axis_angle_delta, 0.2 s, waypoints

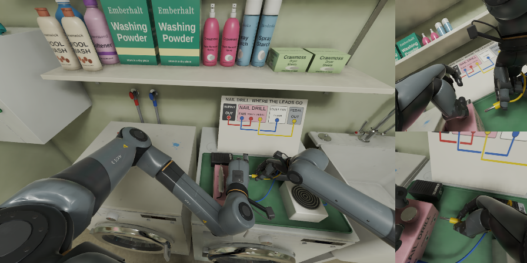R 542 -116 58, -36 43 -83, 93 7 -36, 0, tips 23 41 123, 25 65 124, 6 44 75, -13 41 67. L 509 -32 135, 68 -5 -73, -72 -20 -66, 14, tips 17 -25 107, 26 -68 109, 6 -44 75, -13 -40 67. Base. Camera 130 26 628, 71 23 -66, 31 -95 0

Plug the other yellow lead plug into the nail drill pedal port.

right position: -0.6 1.1 -3.0; rotation: 0.75 -0.29 0.60 1.3; thumb: 0.3 1.6 -0.7; index: -0.1 -1.3 -0.4; middle: 0.0 0.0 -0.2; ring: 0.0 0.0 -0.1
left position: -1.4 2.7 -2.0; rotation: -0.10 0.98 -0.18 9.1; gripper: 1.5; thumb: 0.0 0.0 0.0; index: 0.0 0.0 0.0; middle: 0.0 0.0 -0.1; ring: 0.0 0.0 -0.1
base: 0.0 0.0 0.0
